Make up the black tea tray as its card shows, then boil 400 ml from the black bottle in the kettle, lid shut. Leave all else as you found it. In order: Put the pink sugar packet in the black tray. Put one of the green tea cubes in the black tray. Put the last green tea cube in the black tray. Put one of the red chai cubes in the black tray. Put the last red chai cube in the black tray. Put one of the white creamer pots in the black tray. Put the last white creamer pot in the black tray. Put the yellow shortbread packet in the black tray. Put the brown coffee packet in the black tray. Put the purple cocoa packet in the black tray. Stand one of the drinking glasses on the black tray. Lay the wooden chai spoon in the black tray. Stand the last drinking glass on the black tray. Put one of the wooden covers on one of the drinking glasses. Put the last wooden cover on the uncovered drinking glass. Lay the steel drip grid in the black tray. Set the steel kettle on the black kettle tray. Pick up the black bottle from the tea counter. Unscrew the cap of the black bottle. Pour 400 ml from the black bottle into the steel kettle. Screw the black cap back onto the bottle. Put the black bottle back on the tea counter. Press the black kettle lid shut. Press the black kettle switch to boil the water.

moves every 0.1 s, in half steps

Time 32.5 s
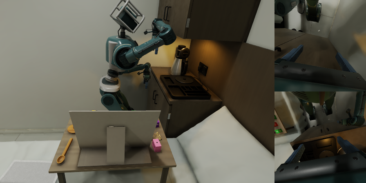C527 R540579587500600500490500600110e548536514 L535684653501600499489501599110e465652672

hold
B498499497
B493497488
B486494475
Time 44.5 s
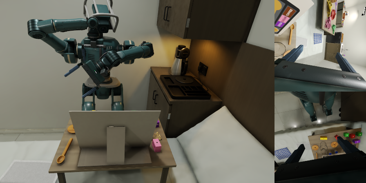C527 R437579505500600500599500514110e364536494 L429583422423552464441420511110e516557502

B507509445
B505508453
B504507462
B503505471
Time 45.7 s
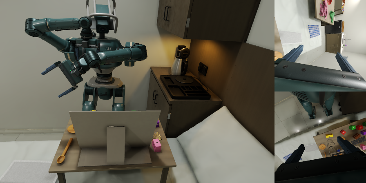C527 R428579503500600500600500496110e354537505 L407584423418553479443421522110e507557487

R446522489500518500500 L554534525491520480500
R423532483500526500500 L578550535486530471500
R401544478500536500500e411538538 L598560543482538463500
R388550476500540500500e402546551 L607562546482540461500
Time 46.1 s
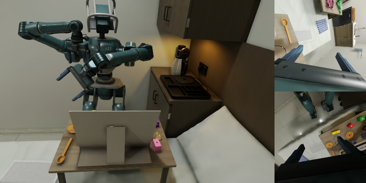C527 R413586499500600500597500477110e340543510 L422593430426566488435436541110e517557489

R384550477500542500500e406552560 L593552540483534467500
R382550475501542502500e411558565 L574540530487528474500
R382552475501542502500e421558570 L553528521493520481500
R382550475501542502500 L542520518496514485500
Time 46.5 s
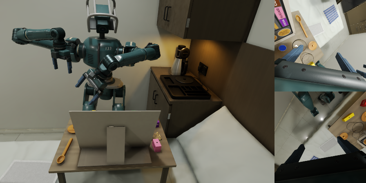C527 R388596494500600500586500449110e321555523 L438602437438579494435454560110e526557492

R382550475500542500500 L558524524493518481500
R383550473500542500500 L578532531491526475500
R394546476501538502500 L592534534490530471500
R410540480499532502500 L587530533491530473500
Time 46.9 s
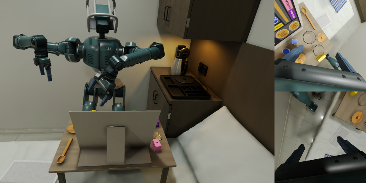C527 R364607489501600501567500426110e310567538 L453608443452588498440468573110e533556496

R436526486499522502500 L567522526494522479500
R462516489499512502500 L546516517496514485500e516490514
R482506494500506500500 L550514518496516485500
R493502498500502500500 L567518526496520478500
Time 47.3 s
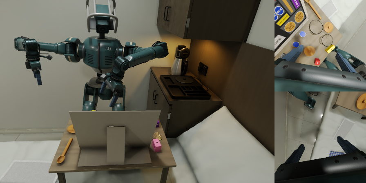C527 R355611487500600500558500419110e308571543 L465612447464593500447480582110e538554500

L596522537494528470500
L617524544493534465500
L619522545495534464500e547492544
L606518542497530466500e537492540
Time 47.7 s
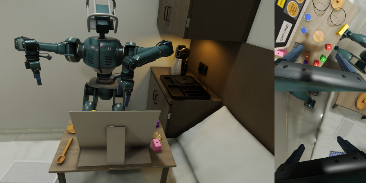C527 R355611487500600500558500419110e308570543 L487617456486599500463495593110e548554508

L578512529497522474500e527496530
L548506516500514484500e517500518
L523502508e506498507
L507502502499502498500
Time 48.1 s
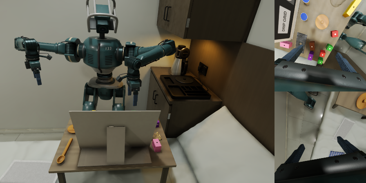C527 R355611487500600500558500419110e308570543 L499619460500600500474500596110e552553513

hold
hold
hold
L503500503502492499463
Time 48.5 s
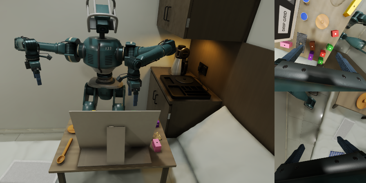C527 R355611487500600500558500419110e308570543 L499619460500600500474500596110e552553513

L508500506501484498500
L517502510503468497500
L524504514503454495500
L530504519505444495500
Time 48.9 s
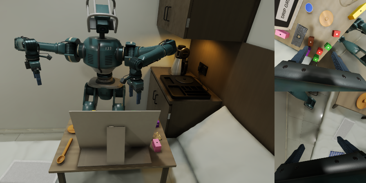C527 R355611487500600500558500419110e308570543 L503619463502600502450499586075e553553514

L530504521507438494500e519514516
L533504522507432494500
L533506522507432494500
L533504522507432496500e522518521
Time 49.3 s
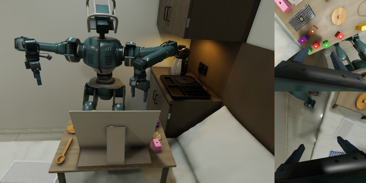C527 R355611487500600500558500419110e308571543 L509620467503600508418497558073e557556518

L531504523508432498500e525524523
L533504522508432498500
L530504521508432498500
L528506522508432498500
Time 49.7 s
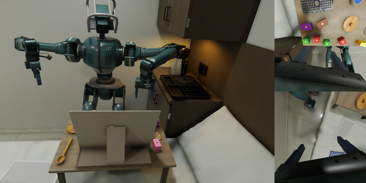C527 R355611487500600500558500419110e308570543 L516621472497599515400496505073e562560524

L528504520508434500500
L526504520508436500500
L523504517508440500500e520526528
L518504514506452500500
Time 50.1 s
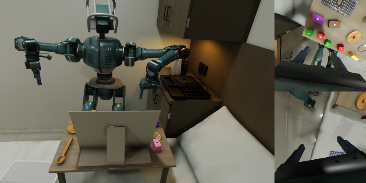C527 R355611487500600500558500419110e308570543 L521622476490598517406496465073e566564530

L515502509504464501500
L513502509502468501500
L515502510503462503500
L520504513505452503500
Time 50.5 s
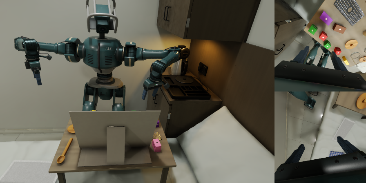C527 R355611487500600500558500419110e308570543 L524623478483597516419496441073e569568535

L524504514507440504500
L525504518505436505500
L527504518505434505500
L529506517503432505500
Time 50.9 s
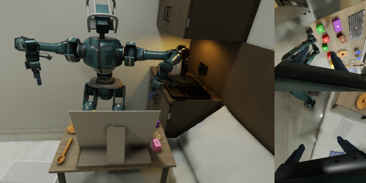C527 R355611487500600500558500419110e308570543 L530623482472595509459497409073e573574545

L531506517504432507500
L534506518504432507500
L534504518504434507500
L536506518502432506500e498552565
